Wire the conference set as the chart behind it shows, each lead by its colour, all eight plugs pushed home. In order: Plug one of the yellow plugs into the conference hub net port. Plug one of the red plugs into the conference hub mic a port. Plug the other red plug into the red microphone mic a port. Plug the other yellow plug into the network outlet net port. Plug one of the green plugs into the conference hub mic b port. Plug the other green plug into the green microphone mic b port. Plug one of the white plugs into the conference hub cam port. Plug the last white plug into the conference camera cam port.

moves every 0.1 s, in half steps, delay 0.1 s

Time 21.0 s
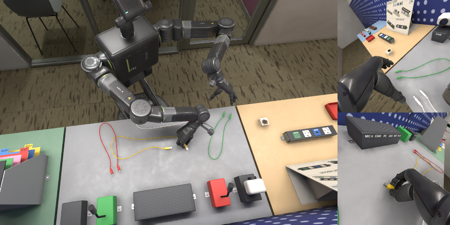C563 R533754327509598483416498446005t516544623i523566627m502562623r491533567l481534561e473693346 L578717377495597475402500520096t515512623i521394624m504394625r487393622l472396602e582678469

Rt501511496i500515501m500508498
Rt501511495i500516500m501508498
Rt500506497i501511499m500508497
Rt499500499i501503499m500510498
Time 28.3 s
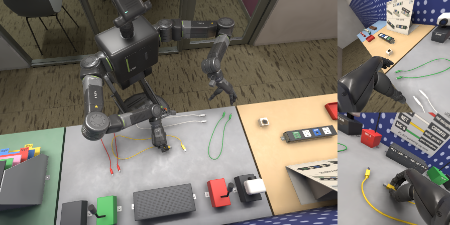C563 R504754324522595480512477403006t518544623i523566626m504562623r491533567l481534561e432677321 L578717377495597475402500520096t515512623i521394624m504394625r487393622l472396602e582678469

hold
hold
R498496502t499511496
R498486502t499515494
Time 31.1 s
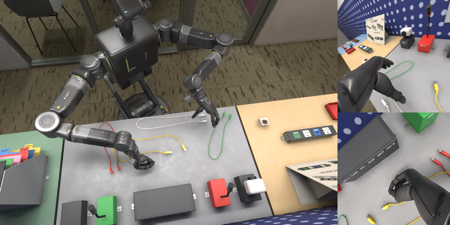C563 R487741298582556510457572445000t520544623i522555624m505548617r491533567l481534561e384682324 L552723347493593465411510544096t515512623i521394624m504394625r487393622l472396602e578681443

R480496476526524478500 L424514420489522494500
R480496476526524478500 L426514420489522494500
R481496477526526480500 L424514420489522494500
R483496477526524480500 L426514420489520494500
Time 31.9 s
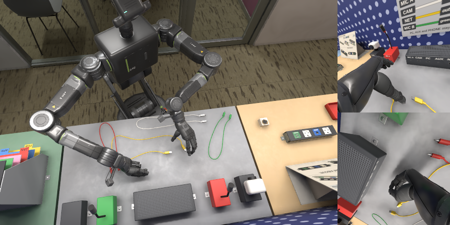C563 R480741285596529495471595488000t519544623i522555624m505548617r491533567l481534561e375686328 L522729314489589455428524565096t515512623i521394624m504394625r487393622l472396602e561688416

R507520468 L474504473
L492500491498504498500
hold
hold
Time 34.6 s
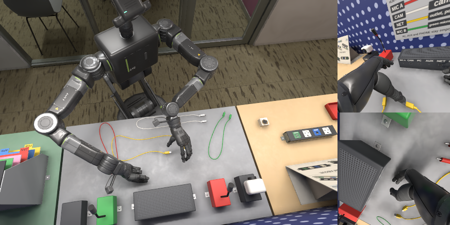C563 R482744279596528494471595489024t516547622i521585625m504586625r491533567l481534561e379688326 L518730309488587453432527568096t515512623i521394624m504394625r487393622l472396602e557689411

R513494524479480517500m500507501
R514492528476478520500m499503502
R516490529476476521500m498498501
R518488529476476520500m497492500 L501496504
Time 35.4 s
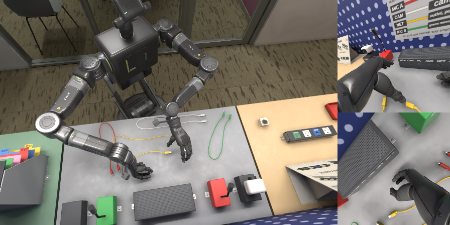C563 R487743289586551508458577452023t516547622i521585625m503585626r491533567l481534561e384683324 L518730309488587453432527568096t515512623i521394624m504394625r487393622l472396602e557690411

R520488528474476520500
R518488529474476520500
R519488531474478520500
R519490531476478521500 L509496512500496502500
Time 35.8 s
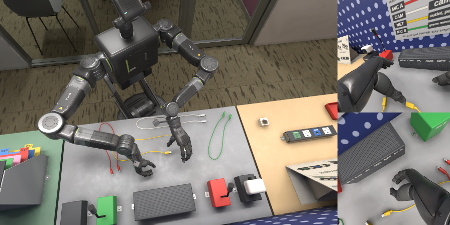C563 R489741293577562511458564435023t516547622i521585625m504585626r491533567l481534561e389680322 L518730309488587453432527568096t515512623i521394624m504394625r487393622l472396602e557690411

R521490530476476520500 L525492531503492503500
R521490530474476520500e533482493 L546486554505488503500
R519490531474476520500e538480494 L564482572507484505500
R519488531474476522500 L573480583509480506500
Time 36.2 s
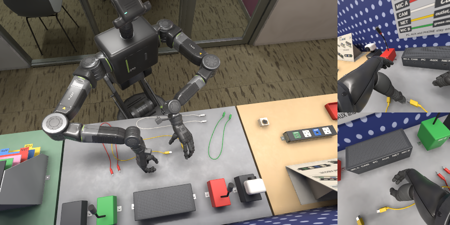C563 R493740299565575511463543418023t516547622i521585625m504585626r491533567l481534561e395678321 L522729314488588454429525566096t515512623i521394624m504394625r487393622l472396602e560689414

R519490531476476521500 L576480586511478506500
R519490531476476520500 L576482586511478506500
R519490531476478520500 L575482584511478506500
R519490531474476520500 L575482584511478506500
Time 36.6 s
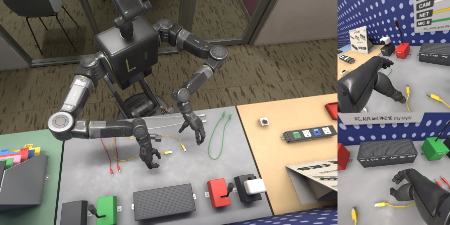C563 R496739305552585506473523407023t516547622i521585625m504585626r491533567l481534561e402674320 L537726330491590458419518556096t515512623i521394624m504394625r487393622l472396602e570685427

R519490531474476520500 L575480584511480506500
R517492531476476520500 L576482586511480506500
R519490531476478520500 L576480586511478504500
R519490533474476520500 L576480586511478504500
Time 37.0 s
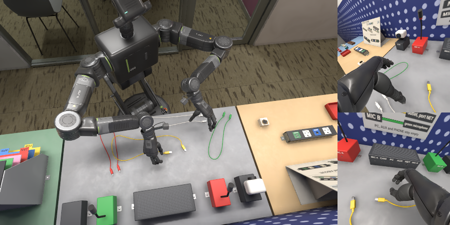C563 R499738310540592498487504401023t516547622i521585625m504585626r491533567l481534561e410671319 L551723347493593464411511545096t515512623i521394624m504394625r487393622l472396602e577682441

R519492533474476522500 L573480583511478506500
R517500531476478521500 L575482584511478506500
R517510531476478520500e555486507 L575480584511478506500e510480578
R511530524481482514500 L568482578509482504500
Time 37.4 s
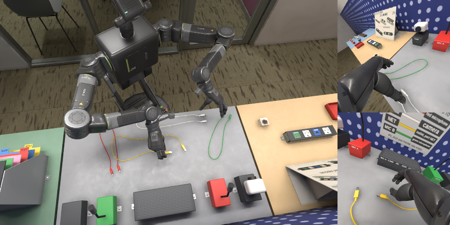C563 R503737315527595487503486401023t516547622i521585625m504585626r491533567l481534561e419668320 L566719364495595470405505532096t515512623i521394624m504394625r487393622l472396602e581680457

R507548513488490509500 L556484564509484504500
R501550504497496503500 L536490543507488503500
R498530500 L517494521
hold
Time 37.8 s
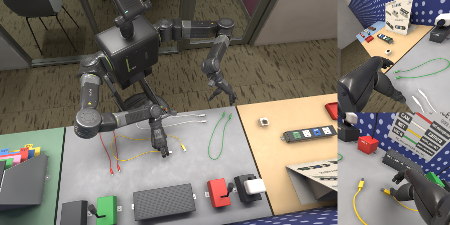C563 R505745318522596480513477404023t516547622i521585625m504585626r491533567l481534561e427671321 L578717377495597474402500521096t515512623i521394624m504394625r487393622l472396602e582678469

L498496500
hold
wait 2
L496498499
R496496499
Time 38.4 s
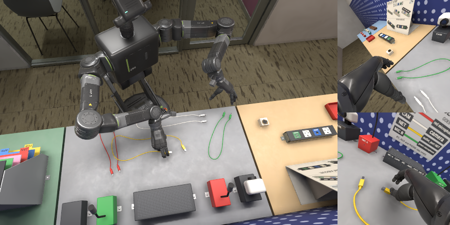C563 R504746318522596480513477404023t516547622i521585625m504585626r491533567l481534561e427671321 L579717377495597475402500520096t515512623i521394624m504394625r487393622l472396602e582678470

hold
hold
hold
R497518503
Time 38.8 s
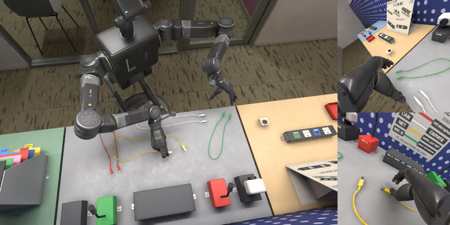C563 R504746318522596481513477404023t516547622i521585625m504585626r491533567l481534561e426671321 L579717377495597475402500520096t515512623i521394624m504394625r487393622l472396602e582678469

R495534503500502500500
R495542503
R498532500
R498522500
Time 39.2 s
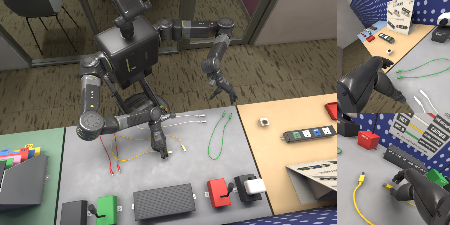C563 R504752318522596480512477403023t516547622i521585625m504585626r491533567l481534561e428675320 L579717377495597475402500520096t515512623i521394624m504394625r487393622l472396602e582678469

R498514502
R498506502
hold
hold
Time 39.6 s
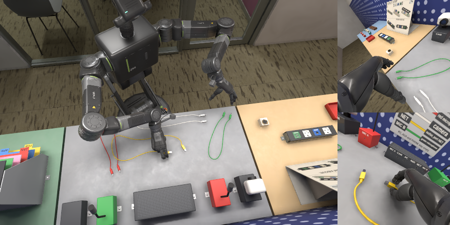C563 R504755319522596480512477403023t516547622i521585625m504585626r491533567l481534561e429677320 L579717377495597475402500520096t515512623i521394624m504394625r487393622l472396602e582678469

R498502500
R498506500
hold
Rt501498500
Rt501497500
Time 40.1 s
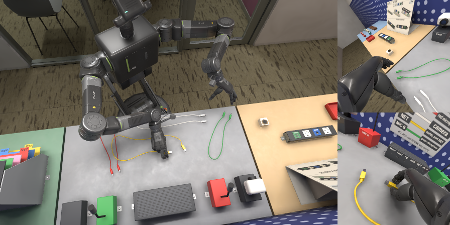C563 R504755319522595480512477403022t516549621i521585625m504585626r491533567l481534561e429677320 L578717377495597475402500520096t515512623i521394624m504394625r487393622l472396602e582678469

Rt501497500
Rt501498499
R498500498t501499499
R498498498t501501499
R498496498t501503500
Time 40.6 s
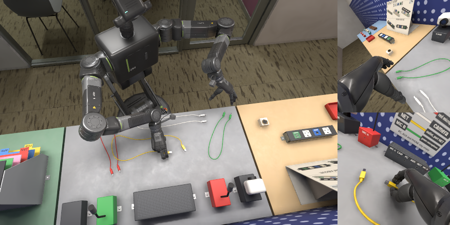C563 R504756319522596480512477403022t518548619i521585625m504585626r491533567l481534561e429678320 L579717377495597475402500520096t515512623i521394624m504394625r487393622l472396602e582678469

Rt500501501m500501499
R498496500t499498502
R498496500t499497502
hold
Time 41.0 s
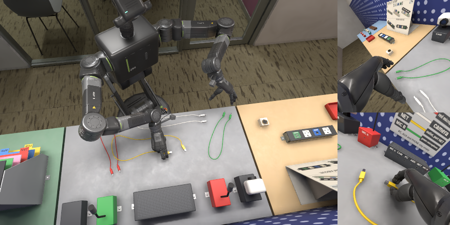C563 R504756318522596480512477403022t518549620i521585625m504586625r491533567l481534561e429677320 L579717377495597475402500520096t515512623i521394624m504394625r487393622l472396602e582678469

Rt499499501i500492500m500492500
Rt499497501i501489501m500490502
Rt499499501i502491502m500487500
Rt500505498i501491501m500487499
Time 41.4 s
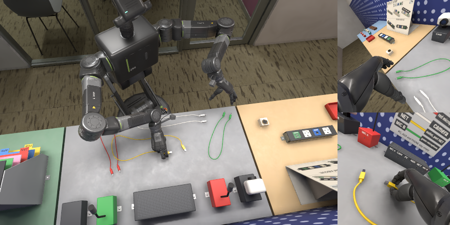C563 R504755318522596480512477403017t517548621i521579626m504580625r491533567l481534561e429677320 L579717377495597475402500520096t515512623i521394624m504394625r487393622l472396602e582678469

Rt500509497i500489500m500485497
Rt501510496i499487499m500486496
Rt501511494i499487498m500485495
Rt502512493i499486498m500485494
